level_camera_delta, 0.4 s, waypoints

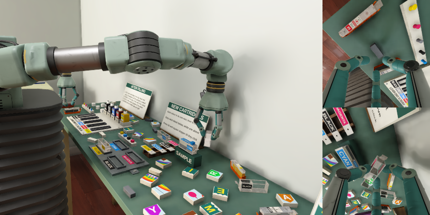R 185 287 754, 0 100 0, 96 0 -28, 28, tips 0 -21 147, 19 12 146, -19 12 146. L -507 342 1264, 5 100 -8, 83 0 56, 32, tips 0 24 146, 21 -12 146, -21 -12 146. Base. Camera 390, 1 26 97, 100 -5 0

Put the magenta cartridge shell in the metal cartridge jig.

R468477496500532501498t500502499i500499500m500499500 L500500500500500500501t500500500i500500500m500500500 B500500500
